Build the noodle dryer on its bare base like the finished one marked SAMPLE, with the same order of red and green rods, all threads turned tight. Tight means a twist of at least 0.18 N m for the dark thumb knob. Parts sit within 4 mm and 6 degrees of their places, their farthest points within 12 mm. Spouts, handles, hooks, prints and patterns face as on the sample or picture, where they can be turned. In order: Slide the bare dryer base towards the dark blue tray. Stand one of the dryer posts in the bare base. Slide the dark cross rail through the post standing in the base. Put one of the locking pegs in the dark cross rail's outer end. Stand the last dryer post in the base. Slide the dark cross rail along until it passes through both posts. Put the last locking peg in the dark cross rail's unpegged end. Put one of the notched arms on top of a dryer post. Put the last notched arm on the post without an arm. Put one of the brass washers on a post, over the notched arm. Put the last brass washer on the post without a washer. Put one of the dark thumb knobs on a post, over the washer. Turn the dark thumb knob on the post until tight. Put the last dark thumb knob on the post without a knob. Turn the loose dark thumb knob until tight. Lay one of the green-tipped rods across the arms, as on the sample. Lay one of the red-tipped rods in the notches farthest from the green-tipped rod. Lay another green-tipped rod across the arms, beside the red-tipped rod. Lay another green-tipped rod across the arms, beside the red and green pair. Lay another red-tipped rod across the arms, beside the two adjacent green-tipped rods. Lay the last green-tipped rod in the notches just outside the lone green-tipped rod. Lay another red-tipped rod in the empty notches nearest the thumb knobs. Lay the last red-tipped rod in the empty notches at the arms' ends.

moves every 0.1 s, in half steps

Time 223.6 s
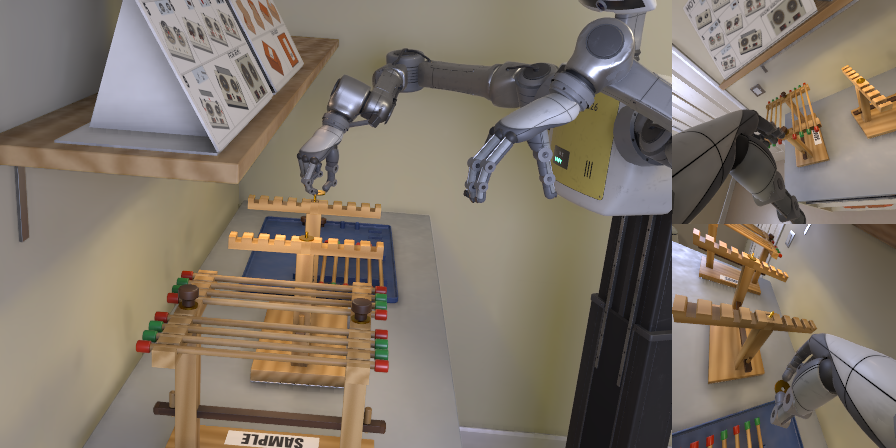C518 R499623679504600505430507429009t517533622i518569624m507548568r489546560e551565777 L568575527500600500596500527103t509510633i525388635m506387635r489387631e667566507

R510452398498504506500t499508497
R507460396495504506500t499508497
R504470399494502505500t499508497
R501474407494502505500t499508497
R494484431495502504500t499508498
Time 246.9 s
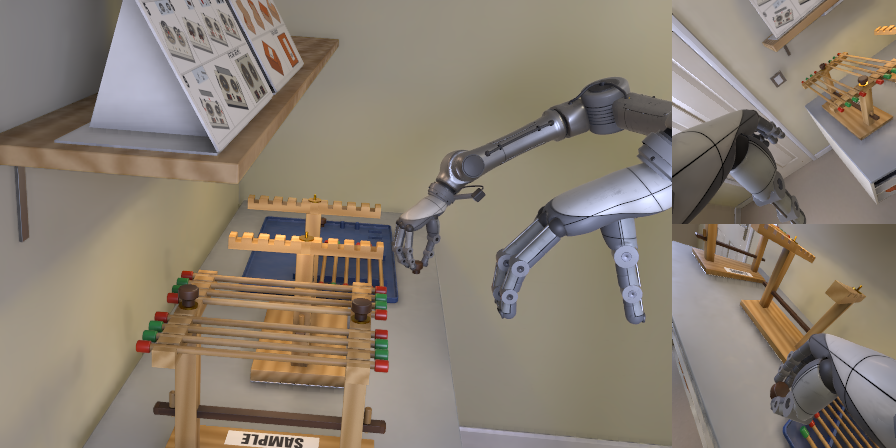C518 R554654660504600495410501456021t515530634i525565636m507568635r489561632e652564675 L560575424500600500600500493103t509510633i525388635m506387635r489387631e646566372

R483428408496482495500
R481432407498482493500
R480436406499484492500
R469438408499482494500
R459438410500480497500
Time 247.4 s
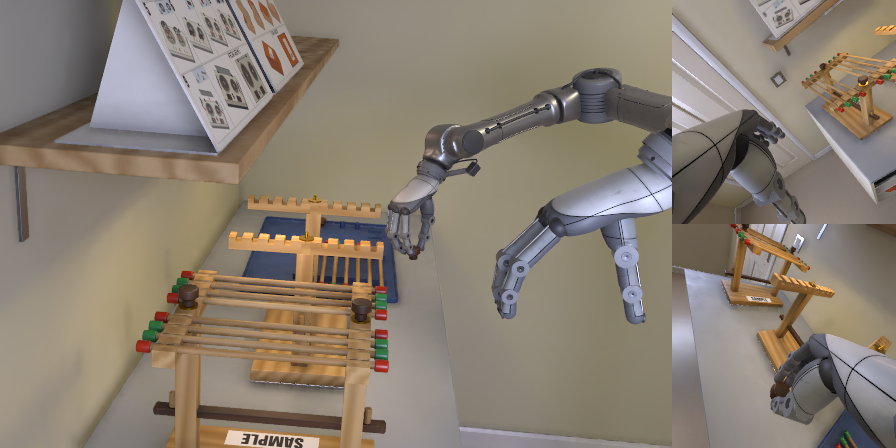C518 R548637636510599495419506442021t515530634i525565636m507568635r489561632e645559672 L560575424500600500600500493103t509510633i525388635m506387635r489387631e646566372

R449440418499480502500
R440442423496478505500e430498466
R433444429495478506500i498489496m500497499e422504460
R429446431497478508500e421506455
R426450431497480508500
